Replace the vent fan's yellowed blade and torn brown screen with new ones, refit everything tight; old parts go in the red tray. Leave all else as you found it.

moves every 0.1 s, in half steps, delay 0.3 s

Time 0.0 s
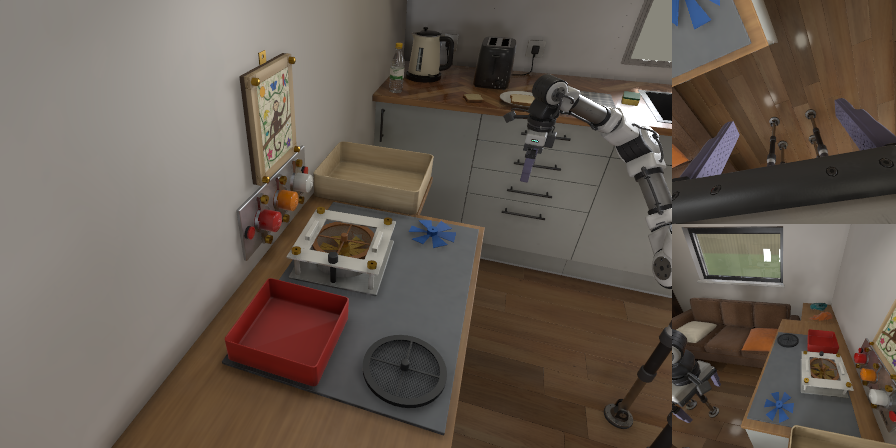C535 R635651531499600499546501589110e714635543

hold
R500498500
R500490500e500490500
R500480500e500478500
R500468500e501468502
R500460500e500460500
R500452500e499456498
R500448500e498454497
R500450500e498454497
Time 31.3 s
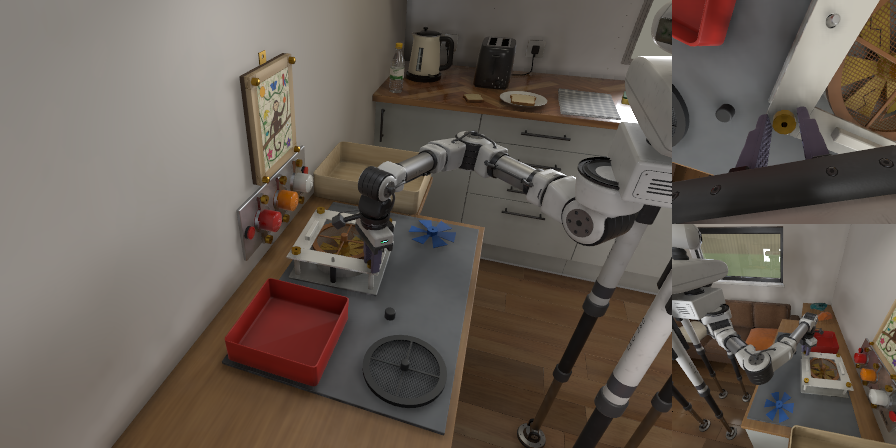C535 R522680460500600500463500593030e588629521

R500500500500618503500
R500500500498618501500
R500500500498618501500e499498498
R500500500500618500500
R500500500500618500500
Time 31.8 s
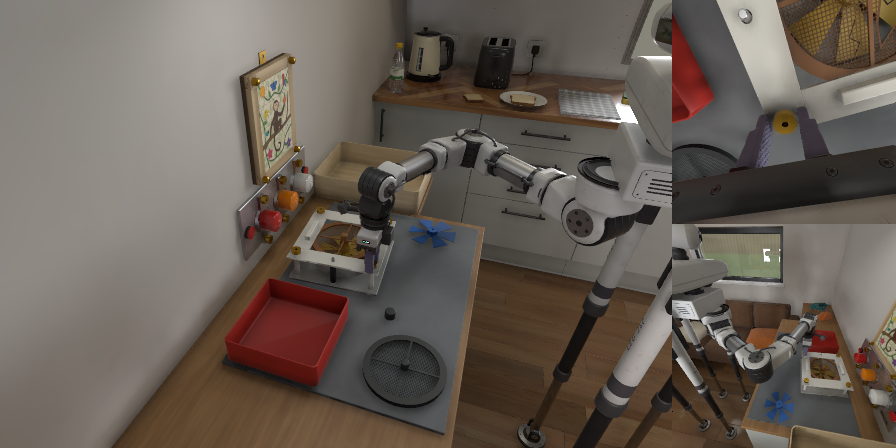C535 R522680460500600501545500589030e589627521

R500500500498618501500
R500500500500618503500e500500500
R500500500500618500500
R500500500500618500500
R500500500500618500500
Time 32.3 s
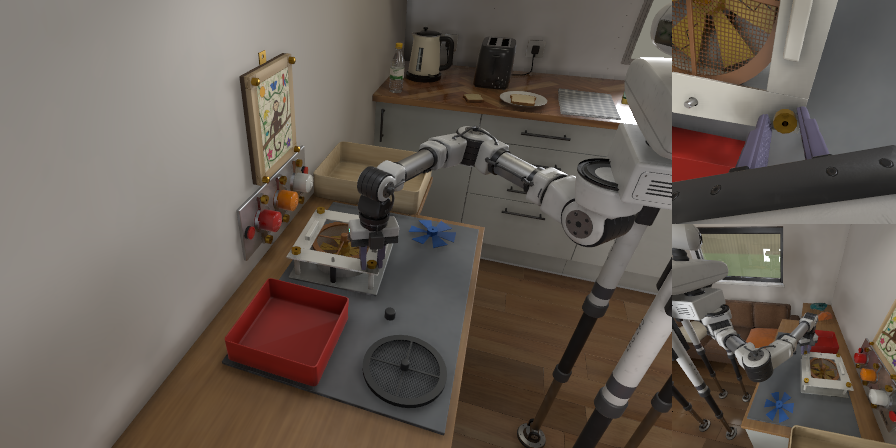C535 R521680460500600500600500504030e589626521

R500500500500618503500
R500500500500618503500
R500500500500618500500
R500500500500618500500
R500500500498618501500e503494500
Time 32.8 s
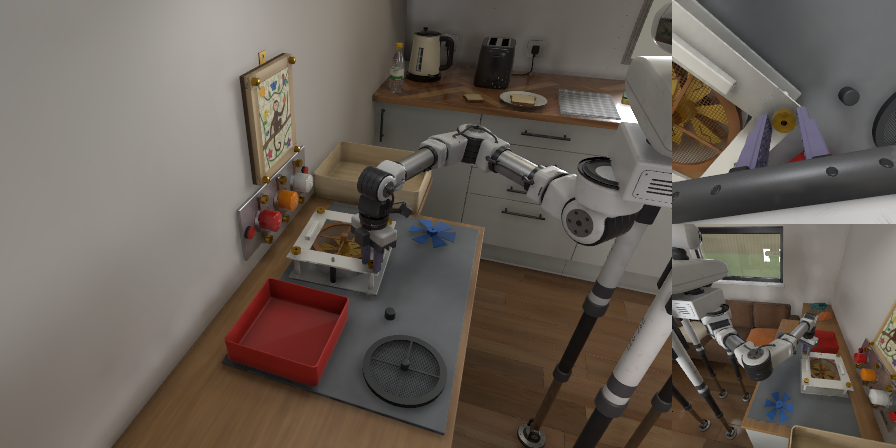C535 R521680460500600500553500415030e589624521

R500500500498618501500
R500500500500618500500
R500500500500618500500e498488497
R500500500500618500500
R500500500500618500500
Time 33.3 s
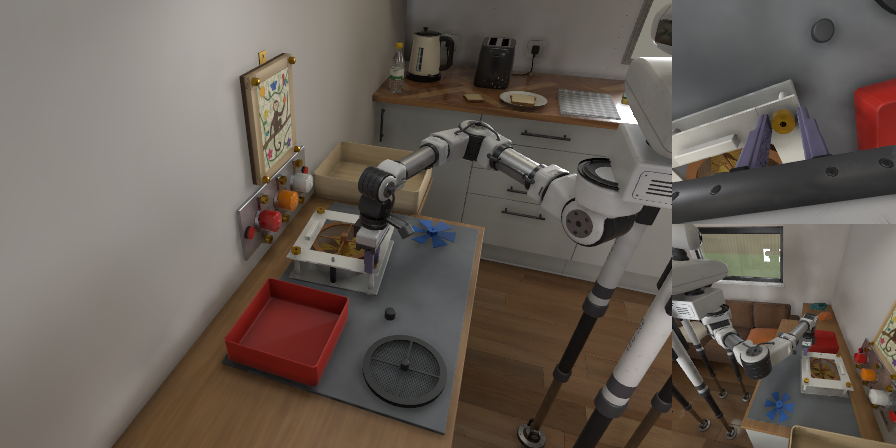C535 R521681460500600499452499412030e590622521

R500500500501618502500
R502500499501618502500e502488499
R500500500498592501500
R500500500498548501500
R500500500500514500500
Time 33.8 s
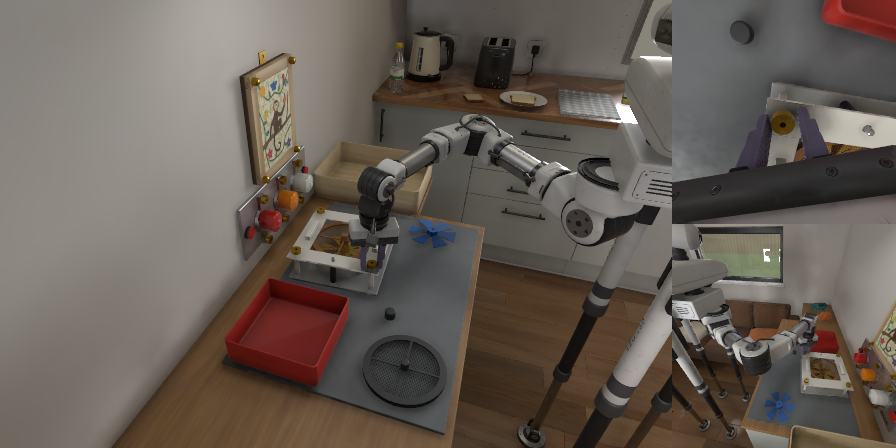C535 R521680460500600500400500499030e589617520

R500500500
hold
R500500500500500500470
hold
hold
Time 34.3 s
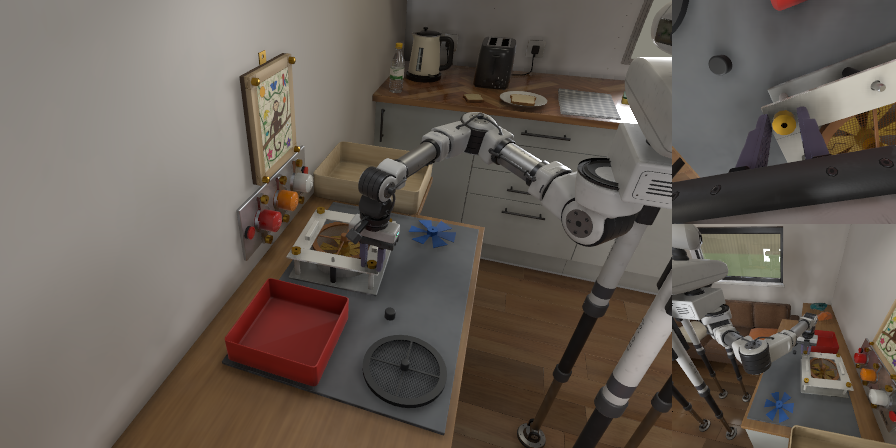C535 R522680460500600500408500540030e590617520

hold
hold
hold
R498500501500474500500
R498500501500430500500
R498500501500396500500
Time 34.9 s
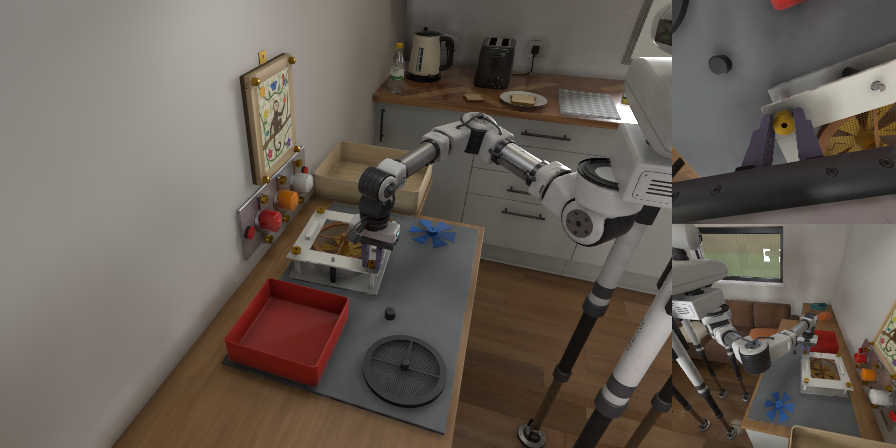C535 R522680460500600500408500540022e590617520

R498500501502382499500
R498500501502380499500
R498500501502382499500e494518499
R498500501502382499500
R498500501502380499500
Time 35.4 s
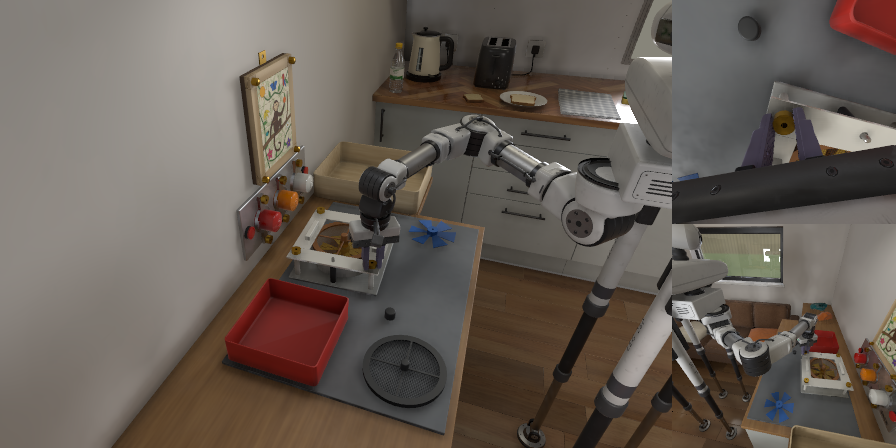C535 R522680460500600500405500468022e590619521

R496500501502380499500
R496500501502380499500
R496500501502382499500
R496500501502382499500
R497500500502380499500e497512500
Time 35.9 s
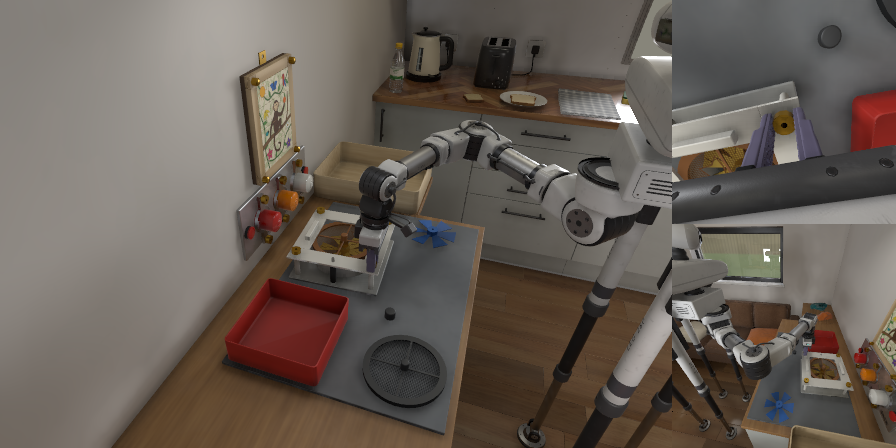C535 R522680460500600500481500402022e590622521

R496500498500380500500
R496500498500380500500
R496500498500380500500
R496500498500382500500
R498500497500382500500
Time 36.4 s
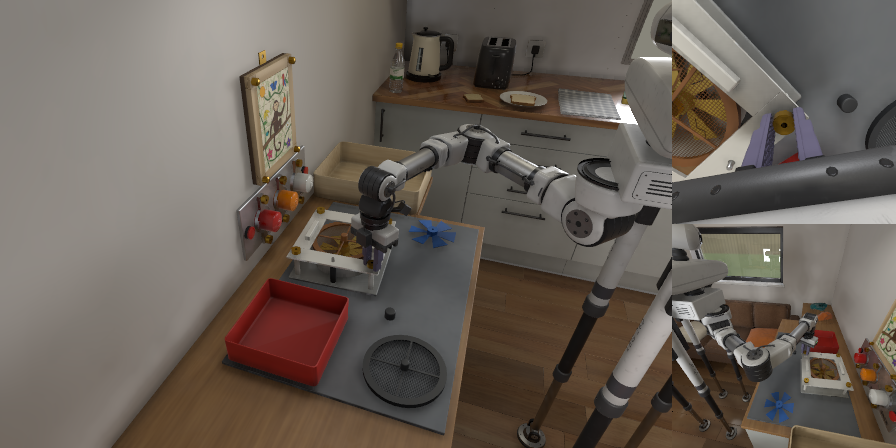C535 R522680461500600500576500435022e589625521

R498500497502380499500
R499500498502380499500
R499500498500380500500e496514498
R499500498499380498500
R499500498500382497500
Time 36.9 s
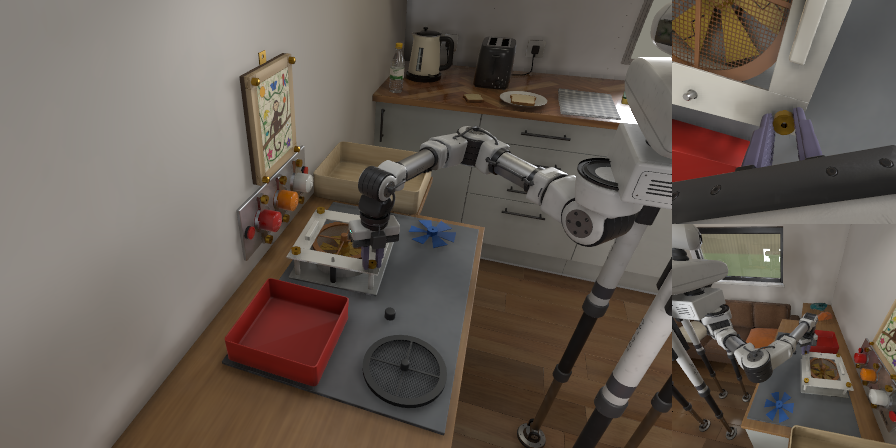C535 R522680461500600500594500534022e589626521

R499500498502382499500
R499498498502382499500
R500498500502382499500
R500498500502406499500
R500500500502452499500
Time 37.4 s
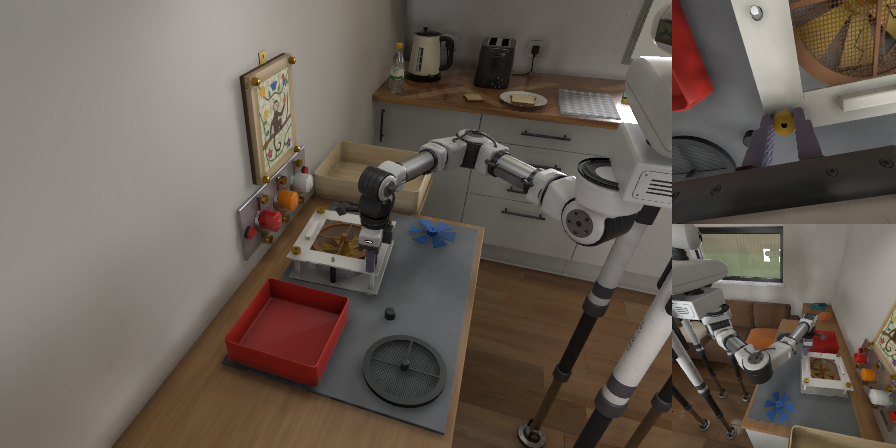C535 R521680460500600500516500599022e589628521

hold
hold
R500500500502500499510
R500500500502500499508
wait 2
R500500500500508500500
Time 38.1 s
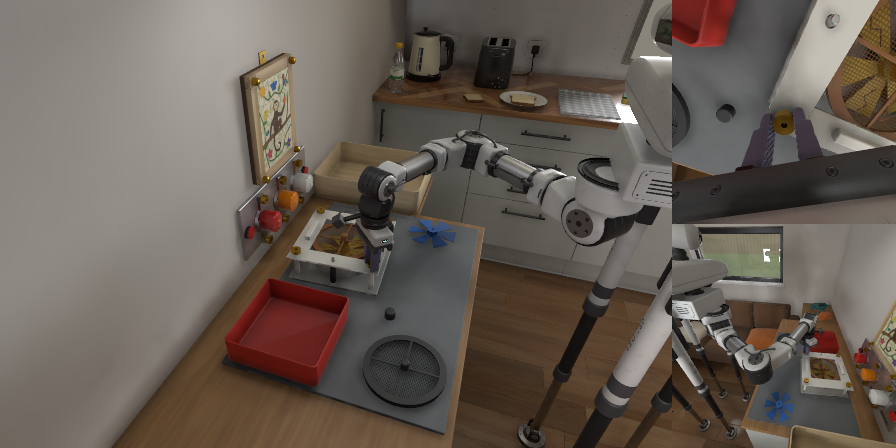C535 R521680460500600499464501593022e589629521

R500500500500548500500e500502500
R500500500500592500500
R500500500500616500500
R500498500501622502500e500494500
R501500502501622502500
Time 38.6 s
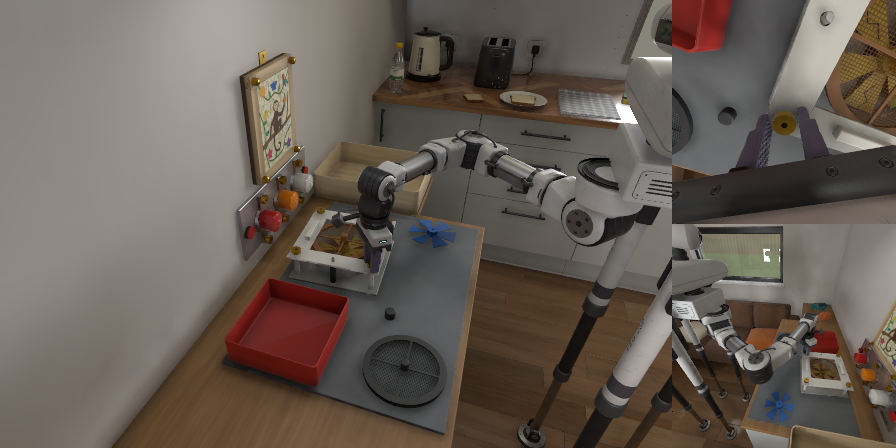C535 R521680460500600500476500597030e589629521

R500500500498622501500
R500500500498622501500
R500500500498622501500e499496498
R500500500500622500500
R500500500500622500500
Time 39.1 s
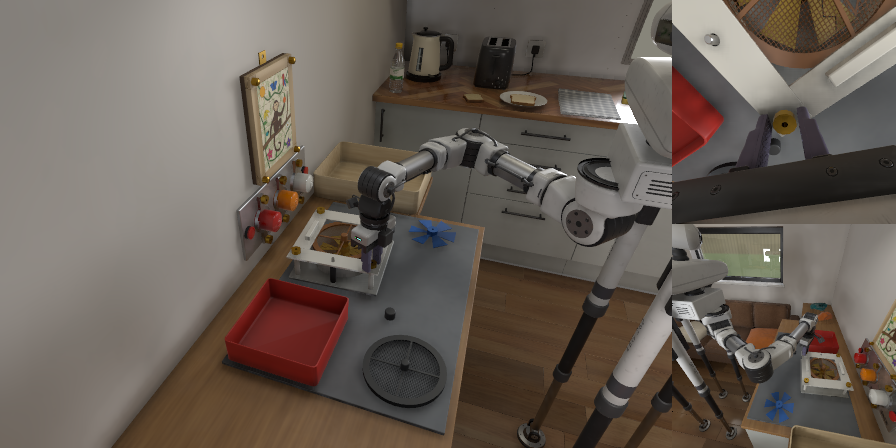C535 R521680460500600500574500568030e589627521

R500500500501622502500
R500500500500622503500e504496502
R500500500500622503500
R500500500498620501500
R500500500500620500500
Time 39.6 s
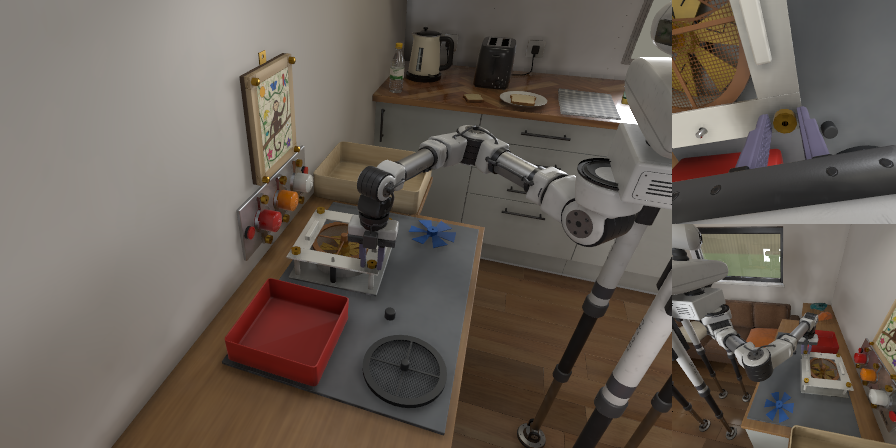C535 R521680460500600500594500466030e589625521

R500500500500622500500e500494500
R502500499500622500500
R502500499498614501500
R500500500500574500500
R498500501500530500500
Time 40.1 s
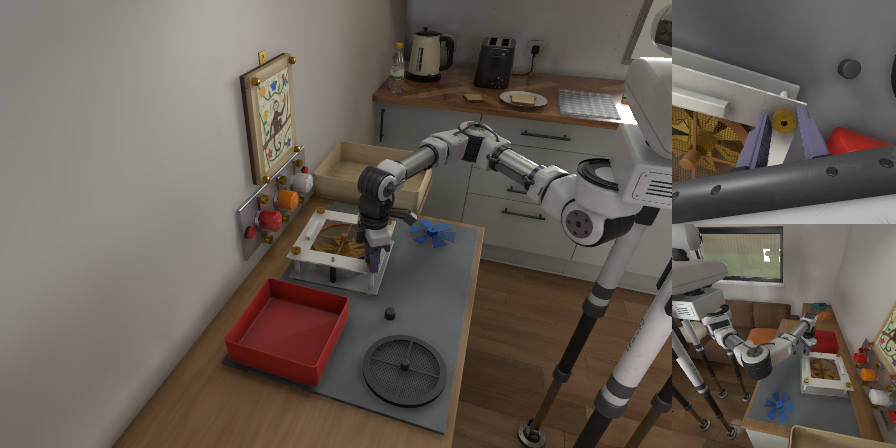C535 R521680460500600500513500401030e589623521

hold
R500500500
R500500500500498500470
hold
R500500500
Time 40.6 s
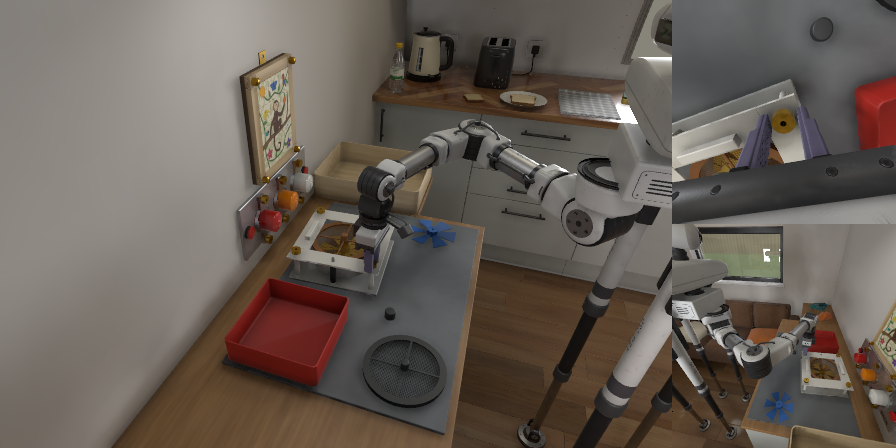C535 R521680460500600500459500409030e589622521

hold
hold
hold
R499500498500494500500
R500500497500458500500
